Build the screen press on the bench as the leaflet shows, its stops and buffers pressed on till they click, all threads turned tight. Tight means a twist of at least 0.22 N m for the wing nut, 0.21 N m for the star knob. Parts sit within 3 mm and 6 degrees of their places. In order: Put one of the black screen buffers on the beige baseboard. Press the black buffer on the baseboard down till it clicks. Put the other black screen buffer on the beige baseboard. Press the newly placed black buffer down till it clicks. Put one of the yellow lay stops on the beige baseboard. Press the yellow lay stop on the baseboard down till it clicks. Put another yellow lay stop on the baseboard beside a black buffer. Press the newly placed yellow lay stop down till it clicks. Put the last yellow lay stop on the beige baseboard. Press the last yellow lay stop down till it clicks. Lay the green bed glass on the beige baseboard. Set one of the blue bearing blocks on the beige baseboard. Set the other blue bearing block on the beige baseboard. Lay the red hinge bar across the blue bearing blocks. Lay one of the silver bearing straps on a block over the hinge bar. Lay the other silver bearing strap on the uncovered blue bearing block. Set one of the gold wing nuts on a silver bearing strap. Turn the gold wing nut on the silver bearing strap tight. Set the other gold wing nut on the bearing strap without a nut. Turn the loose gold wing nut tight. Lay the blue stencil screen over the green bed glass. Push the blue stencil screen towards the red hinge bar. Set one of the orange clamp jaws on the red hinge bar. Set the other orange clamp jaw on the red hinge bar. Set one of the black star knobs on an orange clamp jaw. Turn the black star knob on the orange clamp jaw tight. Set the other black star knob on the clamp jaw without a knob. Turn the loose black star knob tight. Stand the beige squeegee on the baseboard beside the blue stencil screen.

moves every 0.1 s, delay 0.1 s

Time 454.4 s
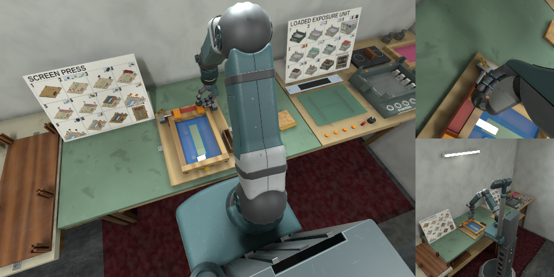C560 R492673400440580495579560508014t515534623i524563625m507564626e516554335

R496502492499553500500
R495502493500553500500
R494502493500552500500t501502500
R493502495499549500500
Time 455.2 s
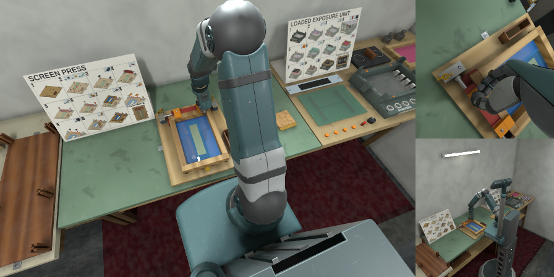C560 R491673397470580552540560431014t516534623i524563625m507563625e512551330

Rt500501500m500497499
R500499501500495500500i500499500m500499500
R502497501500487500500t500499500i500501500m500501500
R504497503500471500500t500497500i500503500m500503500
R506499505500457500500t500494501i500505500m500505500
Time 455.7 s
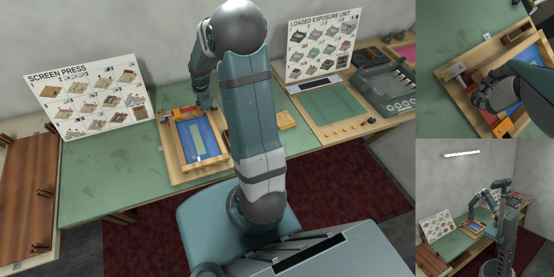C560 R492672397466580550545560434015t516534623i524564625m507564626e513550330

R506500507500449500500t500491501i500508500m500508500
R504501508500447500500t500492501i500506500m500506500
R502501508500446500500t499494500m500503500
R500501509500446500500t499496500
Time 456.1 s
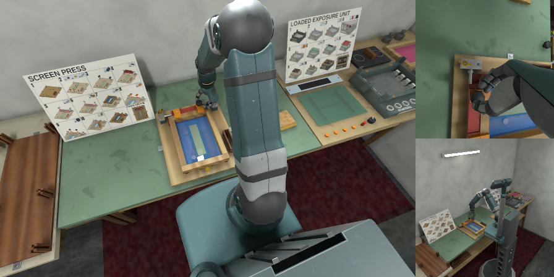C560 R493671399442580517577560477031t516526624i524571625m507572625e516551332

R498502509500445500500
R497501509500444500500
R495501508500443500500
R493501506500442500500
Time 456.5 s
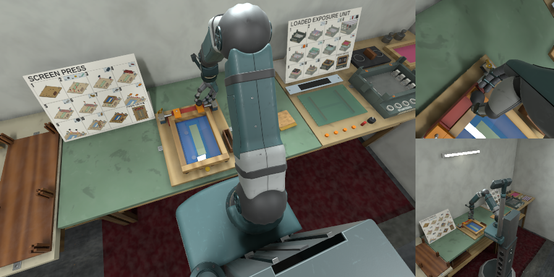C560 R492671400447580470570560539035t515522624i524572625m507572625e516555336

R492501505500440500500
R491501503501440500500
R490501501501439500500
R491501499500440500500
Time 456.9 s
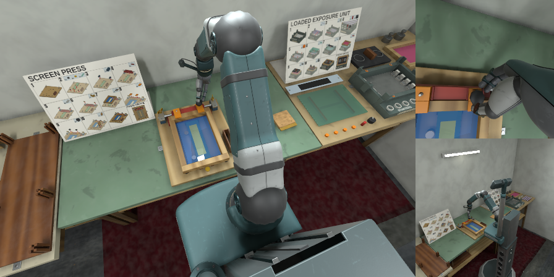C560 R491671402487580441517560578035t515522624i524572625m507572625e514560340

R492501499500450500500
R495501498500462500500
R496501497500468500500
R496501496500467500500
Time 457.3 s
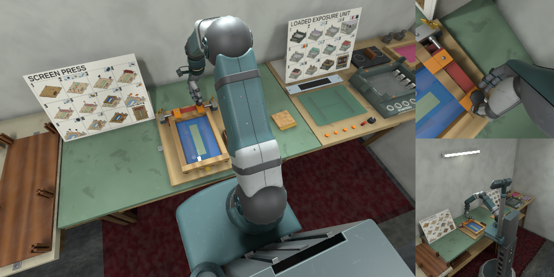C560 R489671401530580448461560570035t515522624i524572625m507572625e510563341

R495501494500457500500
R495501492500446500500
R496501491500440500500
R499501491500439500500
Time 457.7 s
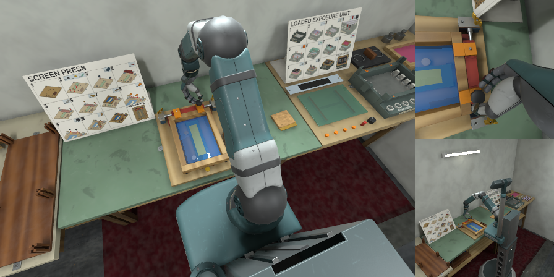C560 R488671400554580475428560534035t515522624i524572625m507572625e507562339

R501501491500440500500
R503501490499441500500
R504501491499442500500
R506501493500442500500
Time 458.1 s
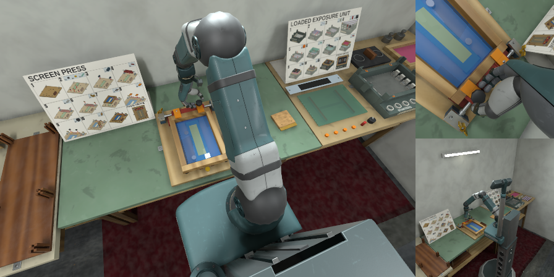C560 R488671398555580525427560467035t515522624i524572625m507572625e506557335

R507501495500443500500
R508501496500444500500
R509502499499446500500
R508503501500450500500
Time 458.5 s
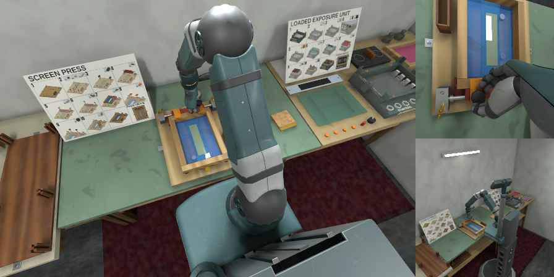C560 R490672397519580557475560424035t515522624i524572625m507572625e508552331

R505503501500468500500
hold
R499501501500498500500
hold
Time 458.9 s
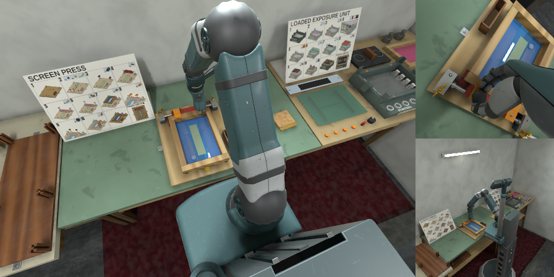C560 R491672397491580560512560421035t515522624i524572625m507572625e510551330

hold
R501502500t500506500i500495500m500494500
R501503500t500511500i500489500m500488500
R500503500500501500500t500503500i500497500m500497500
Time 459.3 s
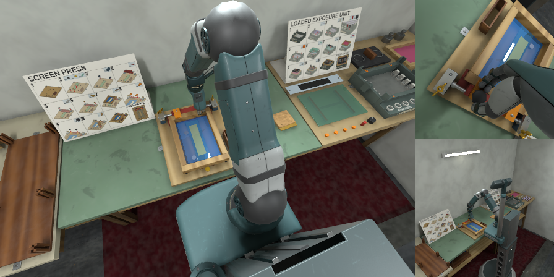C560 R491672397490580560513560421030t515525624i524569625m507569626e510551330

R499502500500504500500t501504499i499499500m499499499
R498501501500511500500t501507498i499499499m499497498
R497501501500520500500t501513496i499495498m499494497
R495501501500534500500
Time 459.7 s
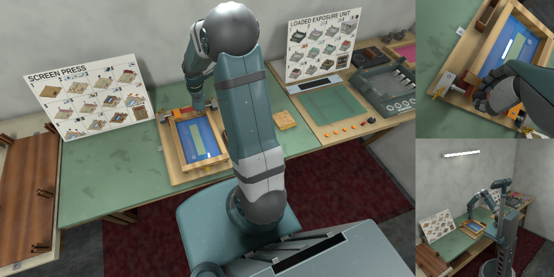C560 R490673397497580560504560420019t516532623i523566625m506567625e510552330

R493501502500547500500t501509497i499494498m500492497
R492501503500553500500t501508498i499494499
R493501505500555500500
R495502506500556500500t501506499i500496500
